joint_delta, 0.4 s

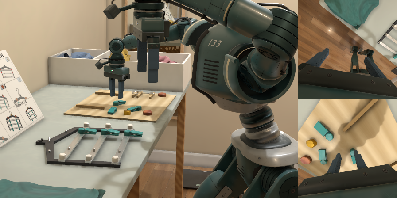R joints 62 99 -77 88 95 -76 -47, 307 -615 60, 0 0 -100, 59 -81 0, 39. L joints 145 63 -115 103 -61 109 -140, 371 330 346, 0 0 -100, 0 -100 0, 110. Torso joints 346. Base. Camera 586 1377 556, -20 -95 -25, -98 20 2

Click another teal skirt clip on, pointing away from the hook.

R495487499444508504422500 B500500500
